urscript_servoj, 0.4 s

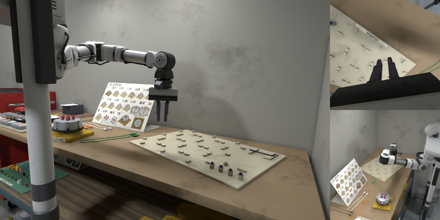R joints -25 102 92 124 81 83 -124, 560 -239 146, 0 1 -100, -44 90 1, 17. Torso joints 681. Base. Camera -174 -592 299, 90 42 -14, 43 -90 4
servoj([-0.4358, 1.7785, 1.6025, 2.1566, 1.4111, 1.4426, -2.1627])
rq_move(216)
set_torso([0.681])
set_base([0.000, 0.000, 0.0000])

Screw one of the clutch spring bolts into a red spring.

servoj([-0.1441, 1.7734, 1.6262, 1.9977, 1.4091, 1.4468, -2.3770])
set_base([0.000, 0.000, 0.0001])
